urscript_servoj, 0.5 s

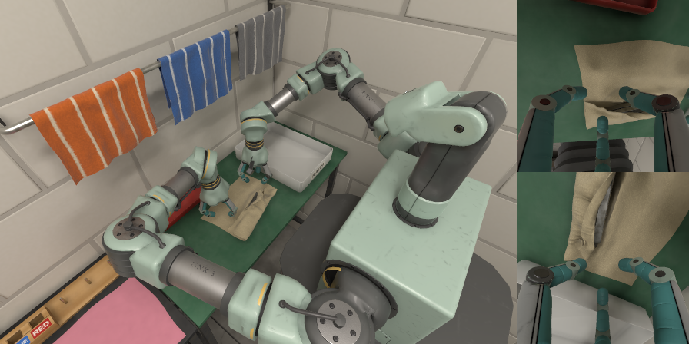R joints 107 29 -125 100 -99 73 -135, 503 -160 890, 0 0 -100, 100 -2 0, 52, tips 0 -34 147, 29 17 147, -29 17 147. L joints 91 19 -100 94 -113 86 -5, 502 21 889, 0 -14 -99, 59 -80 11, 52, tips 0 34 147, 29 -17 147, -29 -17 147. Torso joints 347. Base. Camera 49 362 1625, 45 -53 -72, -78 -62 -3
servoj([1.8687, 0.5018, -2.1732, 1.7457, -1.7225, 1.2787, -2.3614]) # right
rq_move(162) # right
set_thumb([0.000, -0.034, 0.147]) # right
set_index([0.029, 0.017, 0.147]) # right
set_middle([-0.029, 0.017, 0.147]) # right
servoj([1.5878, 0.3386, -1.7448, 1.6401, -1.9695, 1.5028, -0.0795]) # left
rq_move(162) # left
set_thumb([0.000, 0.034, 0.147]) # left
set_index([0.029, -0.017, 0.147]) # left
set_middle([-0.029, -0.017, 0.147]) # left
set_torso([0.347])
set_base([0.000, 0.000, 0.0000])

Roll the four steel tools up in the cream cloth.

servoj([1.8530, 0.4950, -2.1562, 1.6957, -1.7212, 1.3005, -2.1062]) # right
rq_move(152) # right
set_thumb([0.000, -0.037, 0.147]) # right
set_index([0.032, 0.018, 0.147]) # right
set_middle([-0.032, 0.019, 0.147]) # right
servoj([1.5938, 0.3305, -1.7512, 1.6305, -2.0006, 1.5206, 0.0243]) # left
rq_move(154) # left
set_thumb([0.000, 0.036, 0.147]) # left
set_index([0.031, -0.018, 0.147]) # left
set_middle([-0.031, -0.018, 0.147]) # left
set_base([0.000, 0.000, 0.0002])
